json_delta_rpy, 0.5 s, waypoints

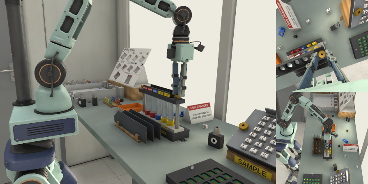R 481 -191 205, 0 0 -100, -5 -100 0, 29. Base. Camera -27 -887 383, 42 88 -21, 90 -43 0

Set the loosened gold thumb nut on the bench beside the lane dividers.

{"arm": {"position": {"x": 0.5, "y": 0.6, "z": 0.4}, "rotation": {"roll": 0.0, "pitch": 0.0, "yaw": 23.9}, "grip": 0.00}, "base": {"forward": -0.6, "left": 0.0, "turn_left": 0.0}}
